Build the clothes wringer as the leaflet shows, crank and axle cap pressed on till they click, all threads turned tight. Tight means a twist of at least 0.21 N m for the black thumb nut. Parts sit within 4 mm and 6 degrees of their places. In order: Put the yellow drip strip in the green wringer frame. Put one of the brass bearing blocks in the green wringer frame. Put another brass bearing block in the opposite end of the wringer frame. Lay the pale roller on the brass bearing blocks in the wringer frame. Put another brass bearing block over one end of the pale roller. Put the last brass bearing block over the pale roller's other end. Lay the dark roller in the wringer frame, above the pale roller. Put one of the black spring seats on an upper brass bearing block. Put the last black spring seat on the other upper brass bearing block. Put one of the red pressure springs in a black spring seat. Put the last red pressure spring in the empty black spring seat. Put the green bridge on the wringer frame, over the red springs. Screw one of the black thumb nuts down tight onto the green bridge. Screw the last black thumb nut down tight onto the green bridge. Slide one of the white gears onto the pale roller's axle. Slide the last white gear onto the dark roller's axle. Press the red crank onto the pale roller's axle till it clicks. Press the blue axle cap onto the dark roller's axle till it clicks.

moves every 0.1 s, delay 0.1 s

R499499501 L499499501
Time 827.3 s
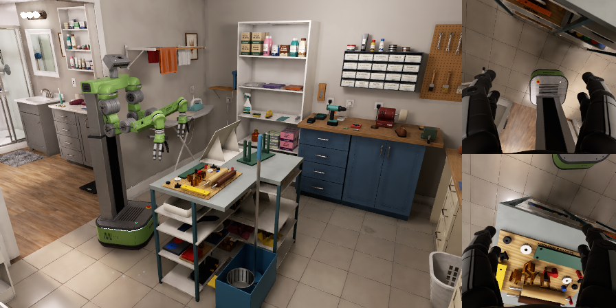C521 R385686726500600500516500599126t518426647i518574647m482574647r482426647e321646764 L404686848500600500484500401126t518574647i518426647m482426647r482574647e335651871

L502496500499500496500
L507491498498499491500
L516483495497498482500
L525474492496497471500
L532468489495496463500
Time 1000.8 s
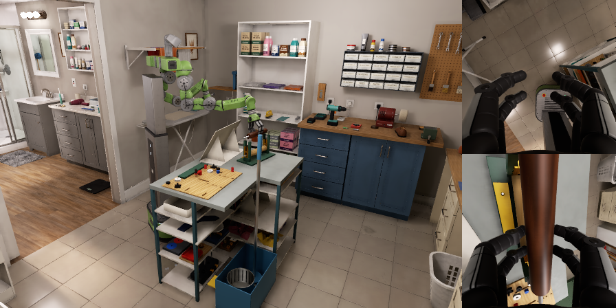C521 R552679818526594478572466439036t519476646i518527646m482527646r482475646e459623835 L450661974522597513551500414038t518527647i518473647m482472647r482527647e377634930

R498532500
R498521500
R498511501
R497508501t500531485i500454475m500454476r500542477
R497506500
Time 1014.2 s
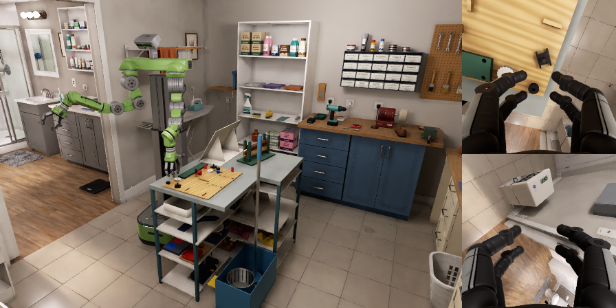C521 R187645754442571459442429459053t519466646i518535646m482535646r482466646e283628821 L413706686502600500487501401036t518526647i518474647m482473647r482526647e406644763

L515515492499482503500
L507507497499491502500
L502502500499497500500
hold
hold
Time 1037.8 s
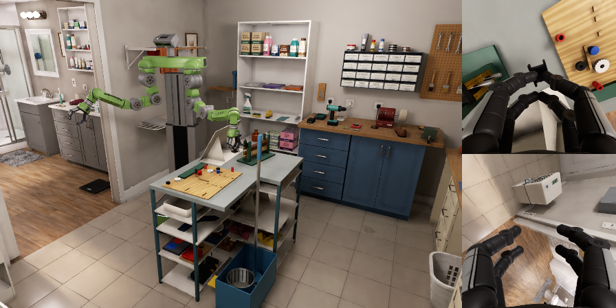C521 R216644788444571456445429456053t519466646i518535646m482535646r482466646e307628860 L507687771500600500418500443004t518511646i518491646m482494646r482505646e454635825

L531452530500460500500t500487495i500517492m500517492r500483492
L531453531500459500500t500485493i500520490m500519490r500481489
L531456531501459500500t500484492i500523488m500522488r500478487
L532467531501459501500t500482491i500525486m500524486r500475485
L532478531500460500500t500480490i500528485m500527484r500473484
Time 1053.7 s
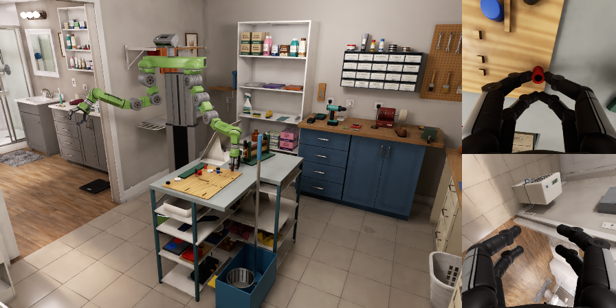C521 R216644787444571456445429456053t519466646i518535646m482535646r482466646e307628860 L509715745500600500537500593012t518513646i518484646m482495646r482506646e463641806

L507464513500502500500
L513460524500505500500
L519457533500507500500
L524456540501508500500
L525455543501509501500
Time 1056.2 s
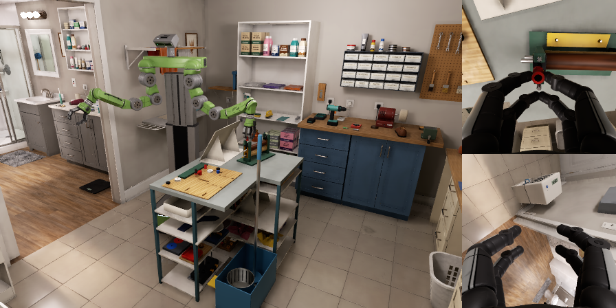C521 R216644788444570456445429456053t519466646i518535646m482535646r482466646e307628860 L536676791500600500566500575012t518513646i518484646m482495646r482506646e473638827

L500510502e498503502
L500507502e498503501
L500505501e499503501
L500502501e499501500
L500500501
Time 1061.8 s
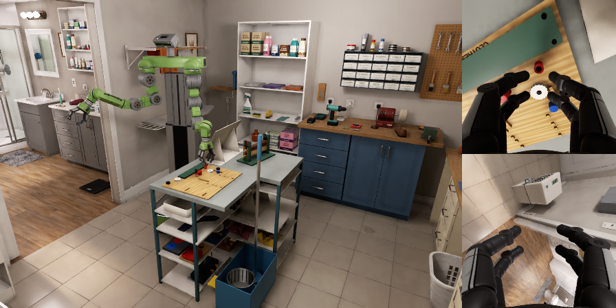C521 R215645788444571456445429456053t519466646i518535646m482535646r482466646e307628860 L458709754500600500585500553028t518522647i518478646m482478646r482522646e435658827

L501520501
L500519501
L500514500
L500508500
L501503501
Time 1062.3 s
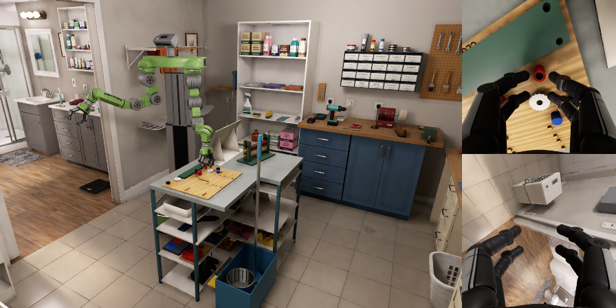C521 R216645788444571456445429456053t519466646i518535646m482535646r482466646e307628860 L458718753500600500585501553028t518522647i518478646m482478646r482522646e435659827

hold
Lt500494500i500504500m500504500r500496500
L500499501
Lt500494499i500504500m500504500r500496500
Lt500494500i500504500m500504500r500496500
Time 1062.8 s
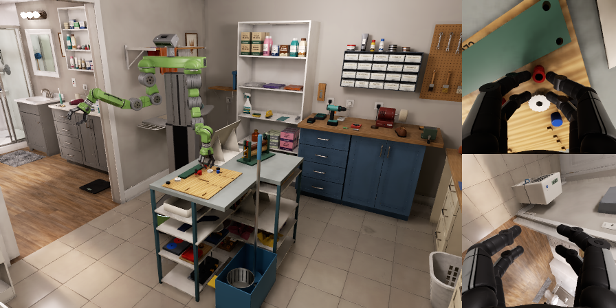C521 R216644788444571456445429456053t519466646i518535646m482535646r482466646e307628860 L458718754500600499585501553019t518516647i518481646m482481646r482519646e435659828

Li500504500m500504500r500496500
Lt500495500i500504500m500504500r500496500
Lt500501499i500499500m500504500r500496500
Lm500504500r500496500
Lm500504500r500496500
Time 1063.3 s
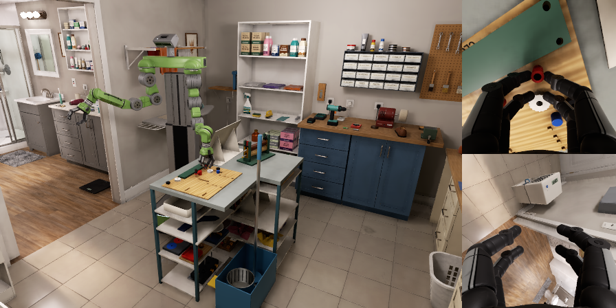C521 R216645788444571456445429456053t519466646i518535646m482535646r482466646e307628860 L458718754500600499585501553017t518514646i518481647m482487646r482513646e435659828

Lm500504500r500496500
Lt500501500i500501500m500505500r500496500
Lm500505500r500496500
Lm500505500r500495500
Lm500504500r500495500
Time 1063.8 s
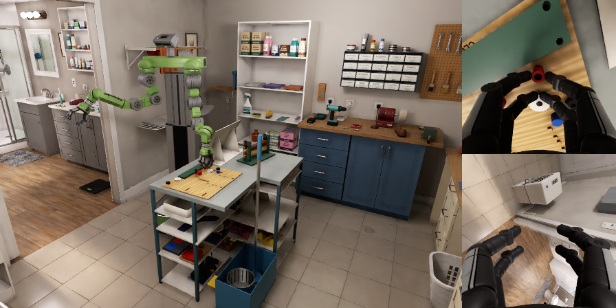C521 R216645788444571456445429456053t519466646i518535646m482535646r482466646e307628860 L458718754500600499585501553017t518515646i518482647m482493647r482508646e435659828

Lt500496498i500508497m500506497r500494497
Lt500499501i500503500m500503500r500497500
Lt500501500i500501500m500502499r500499499
Lt500495498i500507498m500509496r500491496
Lt500490496i500515494m500517492r500483492
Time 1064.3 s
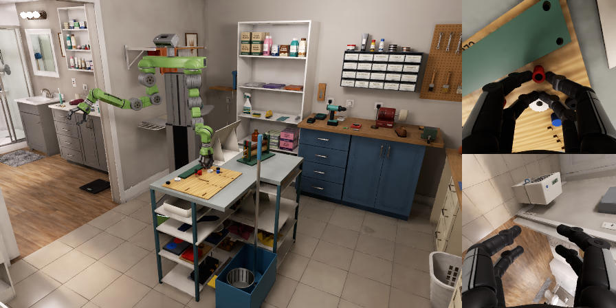C521 R216645788444571456445429456053t519466646i518535646m482535646r482466646e307628860 L458718754500600499585501553015t518515646i518484647m482494647r482507647e435659828

Lt500487495i500519492m500521489r500479489
L500498501m500520489
L500497501t500488495m500520489
L500492501
L500485501
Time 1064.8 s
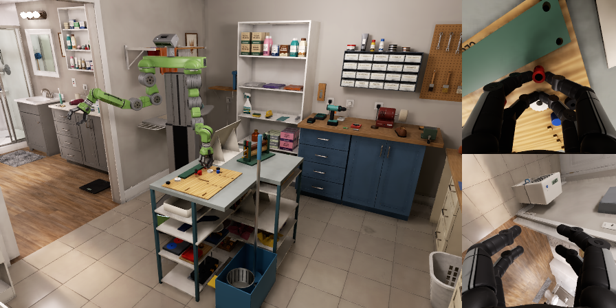C521 R216645788444571456445429456053t519466646i518535646m482535646r482466646e307628860 L458717754500600499585501553012t518513646i518485646m482495646r482505646e435659828

L503476501
L507468503
L514460507501499500500
L523454511501498500500
L530450514
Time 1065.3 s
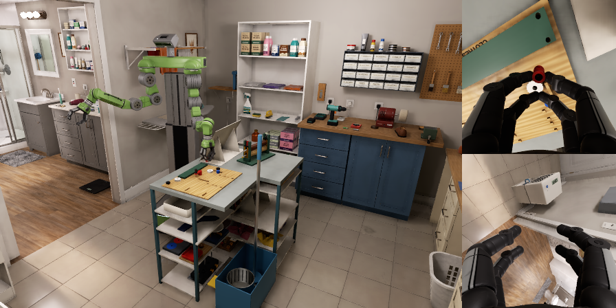C521 R215645788444571456445429456053t519466646i518535646m482535646r482466646e307628860 L463699756500600499584500554012t518513646i518485646m482495646r482505646e437656826

L534448516500498500500
L538451518500498500500
L542457520501498500500
L546466523501497500500
L551476527501497500500
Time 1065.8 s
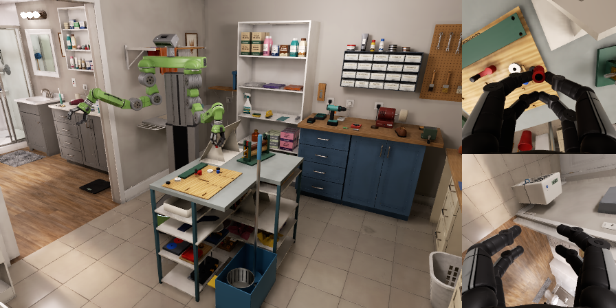C521 R216644788444571456445429456053t519466646i518535646m482535646r482466646e307628860 L483676765499600499582501558012t518513646i518485646m482495646r482505646e445642826

L555484530501497500500
L557488531501496500500
L557489532500496500500
L556488533500496499500
L555488534500497499500
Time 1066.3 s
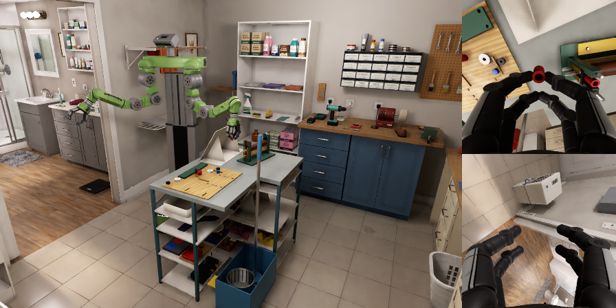C521 R216644787444571456445429456053t519466646i518535646m482535646r482466646e307628860 L512670781499600499578502563012t518513646i518485646m482495646r482505646e458634828

L553488535500497499500
L552489537500496499500
L552492539501496499500
L551495541501496499500
L550498542500496499500
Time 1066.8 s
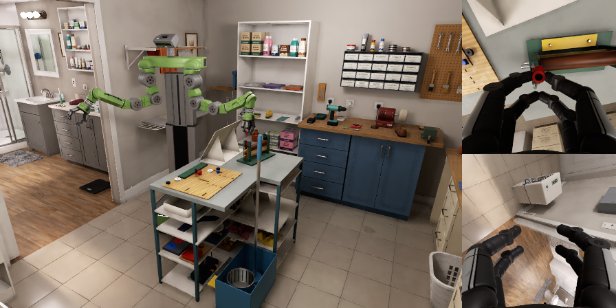C521 R216644788444571456445429456053t519466646i518535646m482535646r482466646e307628860 L539665801498600500574501568012t518513646i518485646m482495646r482505646e474628832

L549499543500496499500
L547500544500496499500
L546500546500496499500
L545501547500496499500
L543502545500496498500
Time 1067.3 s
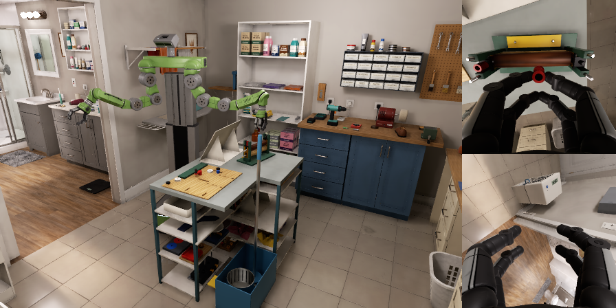C521 R216644787444570456445429456053t519466646i518535646m482535646r482466646e307628860 L564666824498600500569502573012t518513646i518485646m482495646r482505646e492621840

L539504542500497498500
L530510533500497498500
L519517521
L508520509500499499500
L502516502
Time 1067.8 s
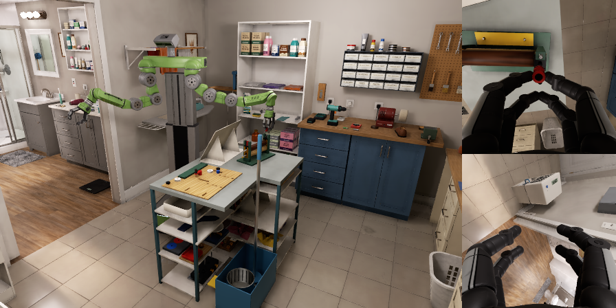C521 R216644788444570456445429456053t519466646i518535646m482535646r482466646e307628860 L577672838499600499566501575012t518513646i518485646m482495646r482505646e502615846

L499510500
L499504500
hold
hold
L499503500
L499507500
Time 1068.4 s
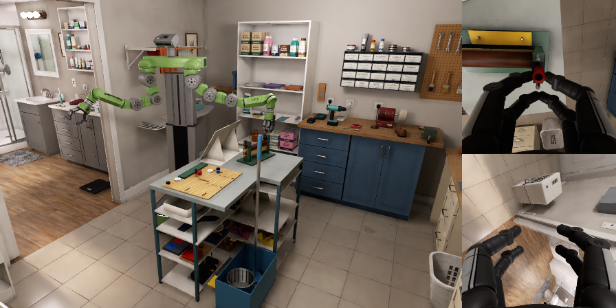C521 R216644788444570456445429456053t519466646i518535646m482535646r482466646e307628860 L578675838499600500566501575012t518513646i518485646m482495646r482505646e501616846

L498510499501500500500
R499500501 L498510500
L498509500
L499507501
L500504501
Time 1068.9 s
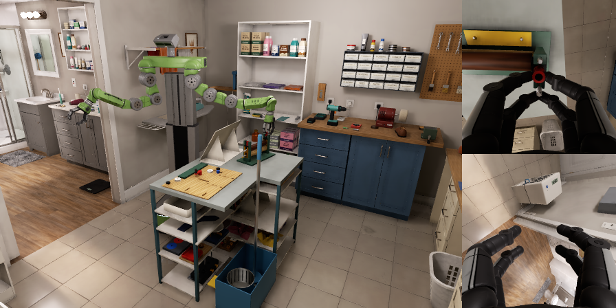C521 R216644788444570456445429456053t519466646i518535646m482535646r482466646e307628860 L577680838499600501566500575012t518513646i518485646m482495646r482505646e501618846

hold
L499500501
hold
L499499501
hold
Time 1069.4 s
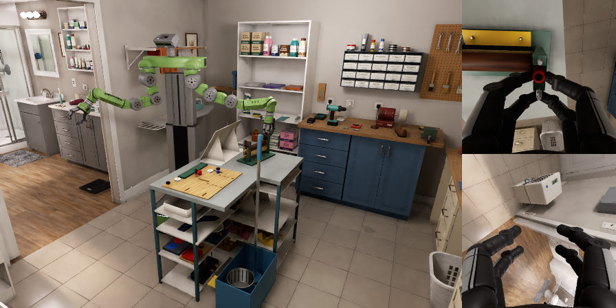C521 R216644788444570456445429456053t519466646i518535646m482535646r482466646e307628860 L577682838499600501566500575012t518513646i518485646m482495646r482505646e501618846

hold
L499501501
L499503501
L499504501
L499504501
hold
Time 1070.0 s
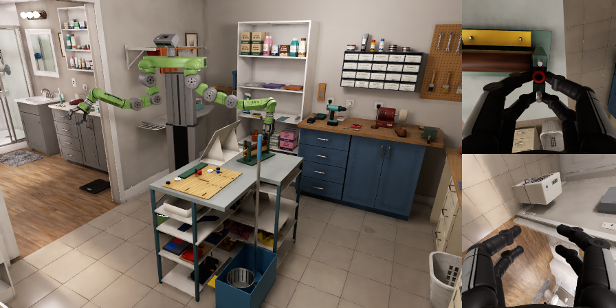C521 R216644788444570456445429456053t519466646i518535646m482535646r482466646e307628860 L577683838499600501566500575012t518513646i518485646m482495646r482505646e501618846

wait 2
Lt500494497i500509496m500511495r500489495
Lt500500501i500501500m500501500r500499500
Lt500501500i500499500m500499500r500501500
Lt500501500i500499500m500499500r500501500
Lt500502499i500498500m500498499r500502499
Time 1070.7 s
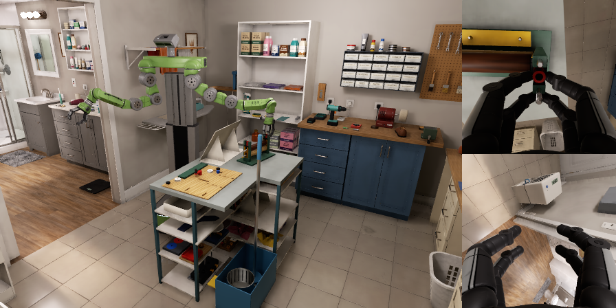C521 R216644788444570456445429456053t519466646i518535646m482535646r482466646e307628860 L577684838499600501566500575016t518515647i518484646m482493647r482507647e501619846

Lt500503499i500498499m500498499r500502499
Lt500509500i500492500m500488500r500512500
Lt500507500m500485500r500514500
Lt500504501i500496501
Lt500500501i500500501
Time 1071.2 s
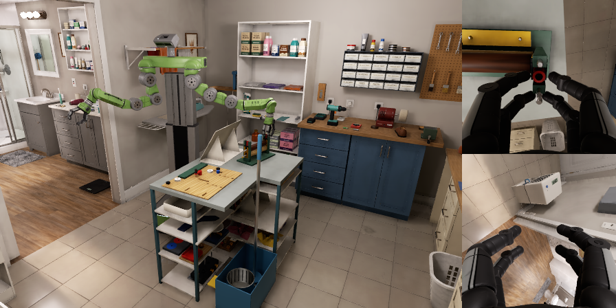C521 R216644788444570456445429456053t519466646i518535646m482535646r482466646e307628860 L577684838499600501566500575029t518523646i518477646m482484647r482516646e501619846

L499497501i500501500
L499491501
L499479500
L498465499
L493460493500503501500
